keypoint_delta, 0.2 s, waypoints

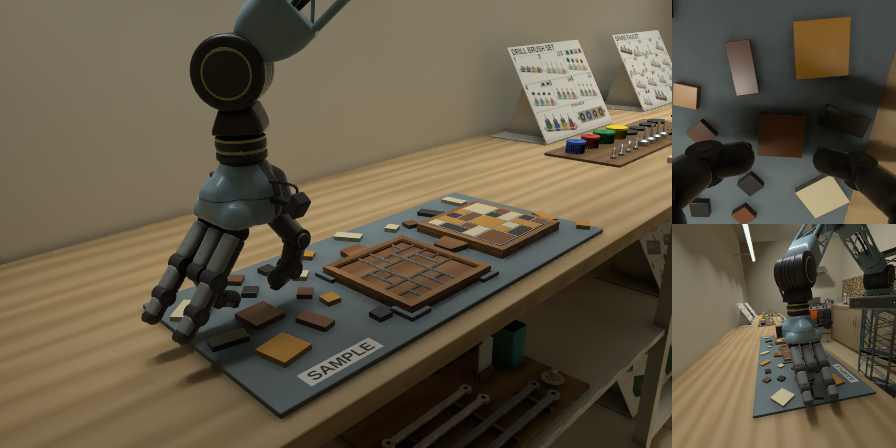R -115 333 649, 0 100 0, -71 0 -71, 47, tips 0 -36 158, 30 120 161, 0 34 160, -30 124 157. Camera 376, -1 35 94, 100 3 0

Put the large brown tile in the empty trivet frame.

R501509501503501504497500497t500500500i500503497m500501500r500500500
